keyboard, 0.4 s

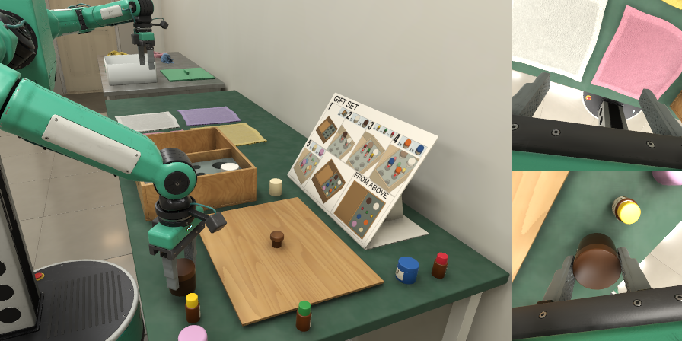R -134 486 578, 1 100 -1, -39 -1 -92, 51. L -427 264 1548, 0 100 0, 52 0 -85, 110. Base. Camera 544, 1 42 91, 100 -1 0

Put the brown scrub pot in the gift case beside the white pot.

R> d1 r79 w6 x10
